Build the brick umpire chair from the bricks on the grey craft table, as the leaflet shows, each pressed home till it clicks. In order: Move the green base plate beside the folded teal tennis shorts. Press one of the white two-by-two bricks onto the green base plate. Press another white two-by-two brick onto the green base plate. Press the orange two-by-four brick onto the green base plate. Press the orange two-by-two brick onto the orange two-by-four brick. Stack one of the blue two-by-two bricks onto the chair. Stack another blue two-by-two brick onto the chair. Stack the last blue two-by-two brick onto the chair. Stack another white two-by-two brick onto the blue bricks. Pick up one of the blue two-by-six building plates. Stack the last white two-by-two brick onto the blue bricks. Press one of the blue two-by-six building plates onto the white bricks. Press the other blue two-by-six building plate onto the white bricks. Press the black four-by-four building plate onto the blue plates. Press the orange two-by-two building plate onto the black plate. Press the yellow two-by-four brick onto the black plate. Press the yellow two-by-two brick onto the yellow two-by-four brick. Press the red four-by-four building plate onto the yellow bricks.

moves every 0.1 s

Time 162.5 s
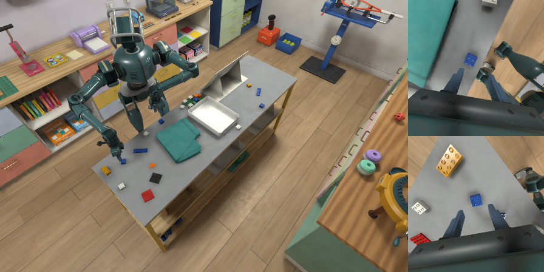C553 R365810442500600500475500597054e310739490 L416810535500600500415500553055e479744575

L505521486499518500500
L502511493499510500500
hold
L501500500500500500500
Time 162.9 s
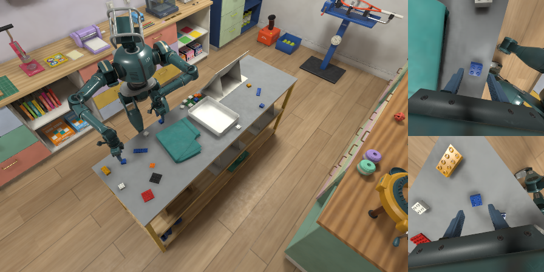C553 R365810442500600500475500597054e310739490 L419818530500600500430500571055e478747574

hold
hold
hold
L500510500500499500500
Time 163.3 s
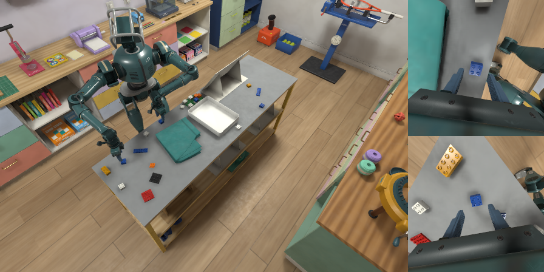C553 R365810442500600500475500597054e310739490 L419818530500600500429500571055e478747574

L500519500
L500519500500499500500e497508498
L500515500e497505498
L500509500
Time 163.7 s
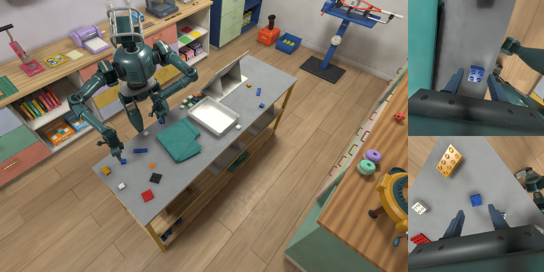C553 R365810442500600500475500597054e311739490 L419825530500600500428500570055e477751574

L500506500
hold
hold
L500500500500500500468
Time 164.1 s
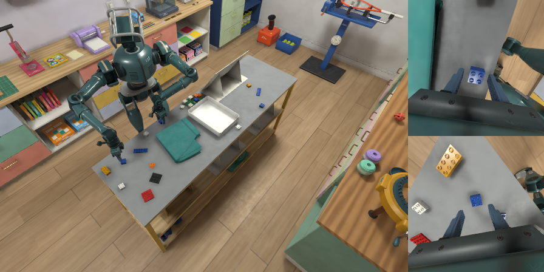C553 R365810442500600500475500597054e311739490 L419827530500600500428500570055e477752574

hold
hold
hold
hold
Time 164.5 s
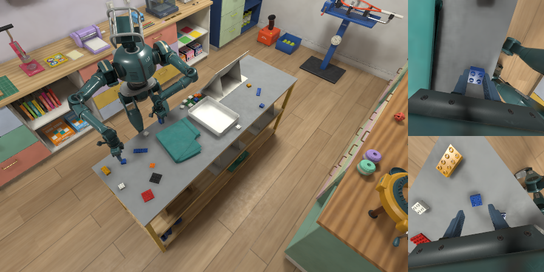C553 R365810442500600500475500597054e311739490 L419827530500600500428500570031e477752574

hold
hold
L500499500500500500492
hold
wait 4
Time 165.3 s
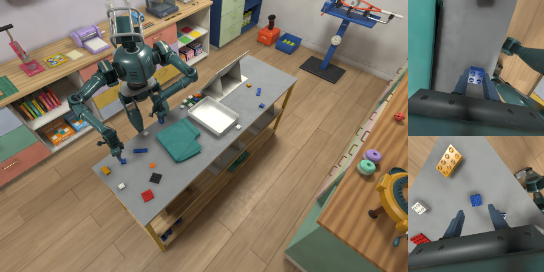C553 R365810442500600500475500597054e311739490 L419826530500600500428500570031e477752574

L500494500
L502486501500502500500
L512478508500513500500
L523474517500524500500
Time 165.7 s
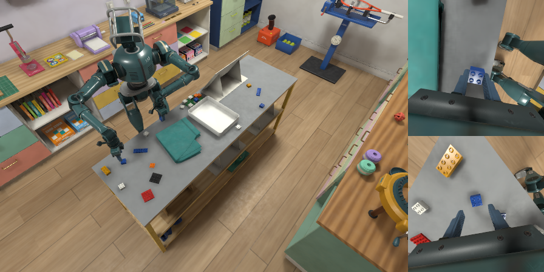C553 R365810442500600500475500597054e311739490 L421821531500600500435500576031e480748576

L533478524500530500500
L539485528500532500500e531486539
L541490530500532500500e529488543
L542493530500532499500e526491546
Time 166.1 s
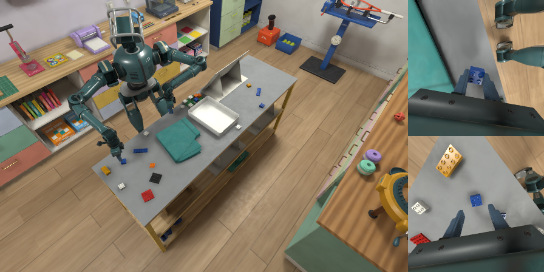C553 R365810442500600500475500597054e310739490 L437813543499600499477501597031e492742593

L543493530500533499500
L542494530501533500500
L542495531501533500500
L542496530500532499500
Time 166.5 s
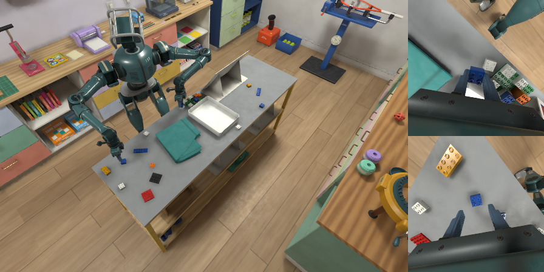C553 R365810442500600500475500597054e310740491 L458810559499600500532501595031e501741617

L539497527500530499500
L534500524500527500500e503500544
L526505518500522500500e501501533
L518509512500516500500e500502521
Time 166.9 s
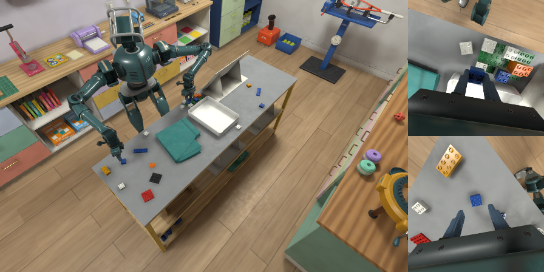C553 R365810442500600500475500597054e310739490 L471811569499600500564501576031e502742636

L509507506500509499500e500502510
hold
hold
hold
hold
